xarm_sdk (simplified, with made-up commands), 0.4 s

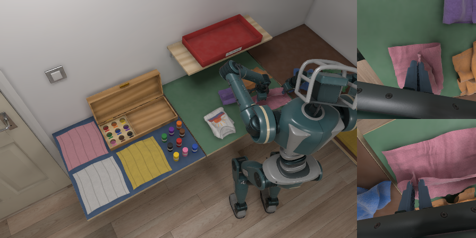R 447 -169 68, 23 7 -97, -23 97 1, 9. L 409 25 78, 8 -11 -99, 99 -11 10, 2. Base. Camera -598 734 1570, 53 -10 -84, -17 -99 2
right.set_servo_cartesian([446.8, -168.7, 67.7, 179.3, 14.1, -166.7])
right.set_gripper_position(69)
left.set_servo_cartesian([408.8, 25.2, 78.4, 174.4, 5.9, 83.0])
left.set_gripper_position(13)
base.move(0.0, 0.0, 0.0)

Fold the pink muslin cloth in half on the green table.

right.set_servo_cartesian([429.7, -177.7, 51.7, 179.6, 14.1, -166.4])
right.set_gripper_position(32)
left.set_servo_cartesian([387.5, 16.6, 57.3, 172.2, 4.6, 81.4])
left.set_gripper_position(2)
base.move(-0.1, 0.1, 0.0)
